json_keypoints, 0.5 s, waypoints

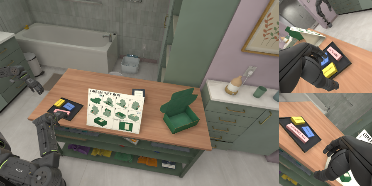R 416 -169 172, 11 7 -99, 84 52 12, 47, tips 13 9 105, 17 69 106, 4 69 105, -10 69 102, -23 71 92. L 440 212 165, 3 -13 -99, -28 95 -13, 61, tips 13 -2 105, 18 -76 105, 4 -76 106, -11 -77 102, -23 -78 91. Base. Camera 235 -915 1074, 59 41 -70, 63 -77 8
{"right": {"points": [403.6, -176.8, 291.4, 388.0, -186.5, 168.2, 444.6, -151.3, 176.5], "thumb": [12.7, 9.1, 104.9], "index": [17.5, 68.8, 105.5], "middle": [3.5, 69.0, 105.2], "ring": [-10.3, 69.1, 101.9], "little": [-23.0, 71.2, 91.8]}, "left": {"points": [436.2, 227.1, 283.5, 428.4, 250.4, 159.2, 451.3, 173.0, 170.0], "thumb": [12.7, -2.3, 104.9], "index": [17.9, -76.3, 105.3], "middle": [3.5, -76.5, 105.5], "ring": [-10.8, -77.4, 101.9], "little": [-23.2, -78.3, 90.5]}, "base": [0.0, 0.0, 0.000]}

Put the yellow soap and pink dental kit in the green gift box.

{"right": {"points": [404.1, -177.1, 291.1, 388.6, -186.7, 167.9, 445.0, -151.6, 176.2], "thumb": [12.8, 9.1, 104.9], "index": [17.5, 69.1, 105.6], "ring": [-10.3, 69.3, 101.9]}, "left": {"points": [523.6, 152.3, 226.5, 517.0, 173.0, 101.7, 540.3, 95.6, 114.3], "thumb": [12.9, -2.1, 105.0], "index": [17.9, -76.5, 105.2], "middle": [3.6, -76.6, 105.5], "ring": [-10.8, -77.5, 101.8], "little": [-23.3, -78.5, 90.5]}, "base": [0.1, 0.0, 0.000]}
